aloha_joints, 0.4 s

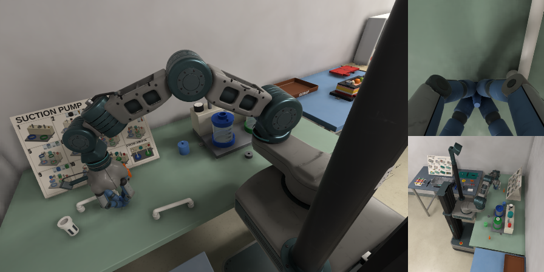R joints -3 -73 52 65 0 63 118, 343 495 31, 0 0 -100, 75 -66 0, 9, tips 0 -13 158, 14 0 158, 0 16 158, -14 0 158. Torso joints 587. Base. Camera -130 376 534, 75 -30 -59, -43 -90 -9
[-0.060, -1.273, 0.906, 1.143, -0.002, 1.094, 2.052, 0.06, 0.000, -0.013, 0.158, 0.014, 0.000, 0.158, 0.000, 0.016, 0.158, -0.014, 0.000, 0.158, 0.587, 0.000, 0.000, 0.000]

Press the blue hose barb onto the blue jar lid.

[0.045, -1.364, 0.811, 1.188, -0.002, 1.143, 2.039, 0.00, 0.000, 0.000, 0.151, -0.006, 0.000, 0.147, 0.000, -0.002, 0.147, 0.006, 0.000, 0.146, 0.587, 0.000, 0.000, 0.000]
